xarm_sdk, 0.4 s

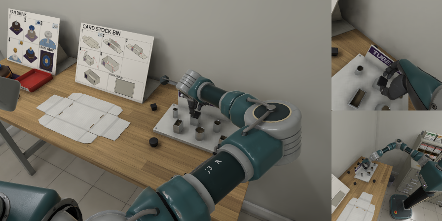R 668 -235 950, 1 2 -100, 96 -28 0, 28, tips 15 24 124, 23 66 125, 5 66 125, -10 43 56, -22 42 51. Base. Camera -29 -276 1567, 73 17 -66, 18 -98 -4
arm.set_servo_cartesian([668.0, -235.5, 949.9, 179.7, -1.3, 73.6])
arm.set_gripper_position(245)
arm.move_thumb(15.4, 23.7, 124.0)
arm.move_index(23.3, 66.4, 125.5)
arm.move_middle(5.4, 66.2, 125.0)
arm.move_ring(-10.4, 42.9, 55.8)
arm.move_little(-22.1, 42.2, 50.9)
base.move(0.0, 0.0, 0.0)

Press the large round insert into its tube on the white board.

arm.set_servo_cartesian([615.4, -173.6, 972.5, 180.1, -0.7, 66.0])
arm.set_gripper_position(539)
arm.move_thumb(15.3, 7.5, 123.9)
arm.move_index(23.4, 85.1, 125.2)
arm.move_middle(6.5, 84.9, 124.9)
arm.move_ring(-10.3, 41.2, 61.5)
arm.move_little(-21.6, 40.6, 54.9)
base.move(-0.1, 0.0, 0.0)
